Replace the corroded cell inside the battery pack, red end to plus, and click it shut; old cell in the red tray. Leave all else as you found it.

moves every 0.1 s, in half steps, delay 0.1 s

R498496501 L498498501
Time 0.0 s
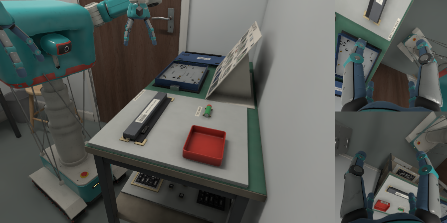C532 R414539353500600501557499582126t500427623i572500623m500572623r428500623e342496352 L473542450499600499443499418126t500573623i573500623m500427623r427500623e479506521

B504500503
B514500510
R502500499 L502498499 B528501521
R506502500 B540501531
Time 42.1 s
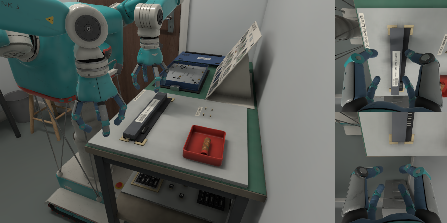C532 R465570344500600500545500410050t500468623i532500623m500532623r468500623e398499319 L486570412501600499589500545079t500546623i546500623m500453623r454500623e502504482

L487466548
L489474537
L494486522
hold
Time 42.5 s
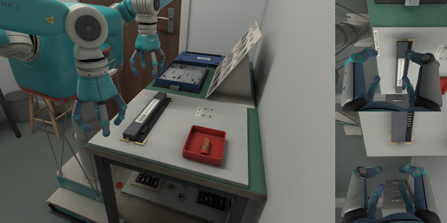C532 R465570344500600500545500410050t500468623i532500623m500532623r468500623e398499319 L483563423501600499589500545080t500546623i546500623m500453622r453500623e505498492

hold
hold
hold
hold
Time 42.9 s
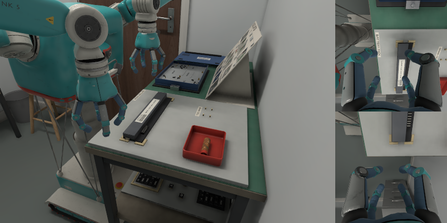C532 R465570344500600500545500410050t500468623i532500623m500532623r468500623e398499319 L483562424501600499589500545080t500546623i546500623m500453622r453500623e505497493

hold
hold
hold
hold
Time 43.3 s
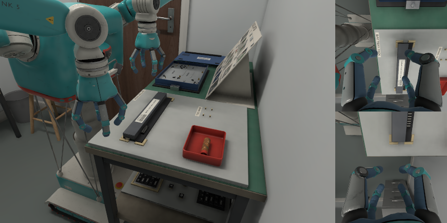C532 R465570344501600500545500410050t500468623i532500623m500532623r468500623e398499319 L483562424500600500589500545080t500546623i546500623m500453622r453500623e505497493

hold
hold
hold
hold
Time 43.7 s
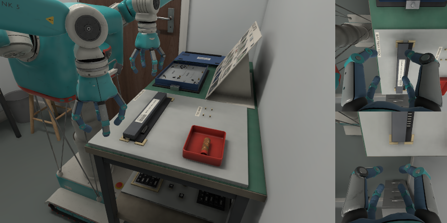C532 R465570344501600500545500410050t500468623i532500623m500532623r468500623e398499319 L483562424500600499589500545080t500546623i546500623m500453622r453500623e505497493

hold
hold
hold
hold
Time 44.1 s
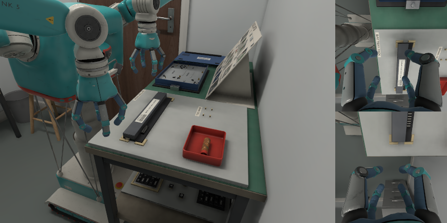C532 R465570344501600500545500410050t500468623i532500623m500532623r468500623e398499319 L483562424500600499589500545080t500546623i546500623m500453622r453500623e505497493

hold
hold
hold
hold
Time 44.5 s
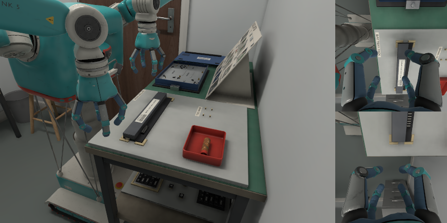C532 R465570344500600500545500410050t500468623i532500623m500532623r468500623e398499319 L483562424500600499589500545080t500546623i546500623m500453622r453500623e505497493

hold
hold
hold
hold
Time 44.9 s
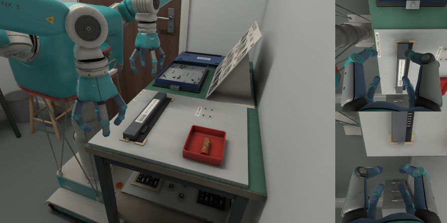C532 R465570344501600500545500410050t500468623i532500623m500532623r468500623e398499319 L483562424500600499589500545080t500546623i546500623m500453622r453500623e505497493

done
